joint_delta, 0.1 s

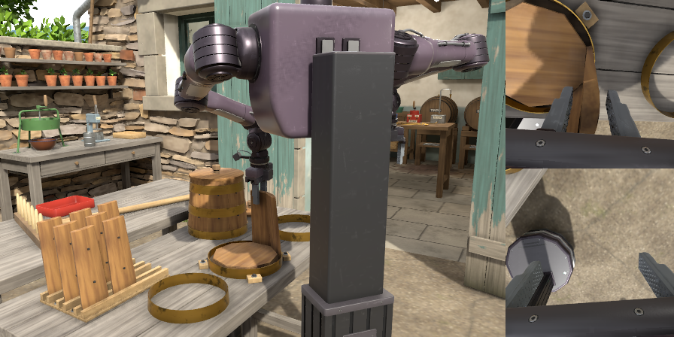R joints 116 82 -129 101 -76 1 -69, 404 -457 322, 0 1 -100, -5 -100 -1, 110. L joints 73 5 -100 65 -68 -14 8, 512 -26 202, 10 -3 -99, 63 -77 9, 38. Torso joints 921. Base. Camera -846 451 594, 93 -31 -19, -32 -95 -1

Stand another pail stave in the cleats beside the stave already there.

L500498500498499500500505 B500500500
